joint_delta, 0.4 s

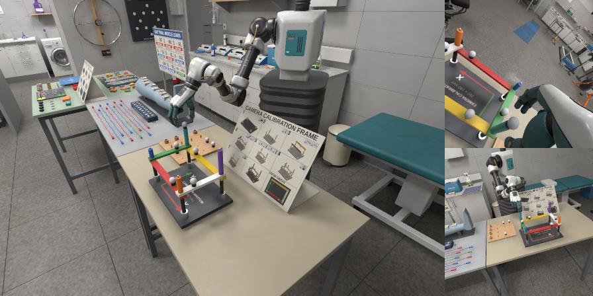R joints 25 13 104 -5 -97 26, 516 -349 1050, 0 -1 -100, 86 -51 0, 50, tips 15 14 124, 23 80 125, 6 79 125, -10 40 60, -22 41 54. Torso joints 449. Base. Camera 1278 183 1466, -77 -37 -52, -41 91 -4

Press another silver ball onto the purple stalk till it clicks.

R489550564550446516502t500499500i500500500m500501500r500500503l501498504 B500500500
